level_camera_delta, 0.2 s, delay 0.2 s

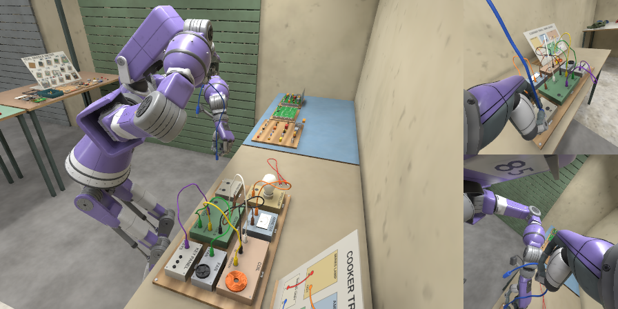R -83 255 935, 2 99 14, 20 -14 97, 0, tips 18 40 107, 19 53 108, 7 45 63, -10 43 57. L -55 543 920, -28 93 -25, -62 2 78, 1, tips 18 -34 107, 20 -56 108, 7 -44 72, -10 -40 64. Base. Camera 694, 0 50 86, 100 -1 0

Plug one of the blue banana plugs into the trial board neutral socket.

R500500500t501506496i501495497m500501500r500500500 L500500500500500500499t501490494i501510495m500500495r500499496
